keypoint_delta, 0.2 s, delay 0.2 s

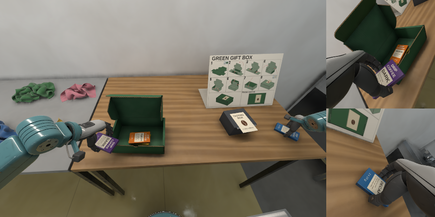R 646 565 371, 0 100 0, 70 0 72, 56, tips 15 10 125, 21 81 126, 4 81 126. L -232 457 251, 0 100 -1, -36 0 -93, 53, tips 16 -11 124, 21 -79 125, 4 -79 125. Base. Head -8 47. Camera 1360, 0 73 68, 100 0 0

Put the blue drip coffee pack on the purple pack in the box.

R500501500512499512488499488t500510499i500494499m500497499 L598515547514500511484500489t500489499i500506499m500504499 B500500500
